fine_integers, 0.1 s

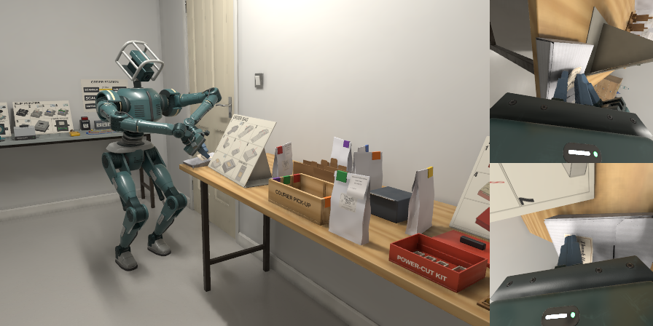R 609 24 45, 18 69 -70, -19 -68 -71, 0. L 559 59 57, 77 -10 -63, 59 -29 76, 14. Base. Camera 2014 -1220 435, -66 72 -22, 74 67 0
60892,2435,4500,-23348,3140,-1259,0,55884,5888,5719,19661,13897,8348,1400,0,0,0

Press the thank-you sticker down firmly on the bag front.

60849,2511,3896,-23348,3137,-1257,0,54929,6186,6250,19651,13906,8367,2352,5,-14,0
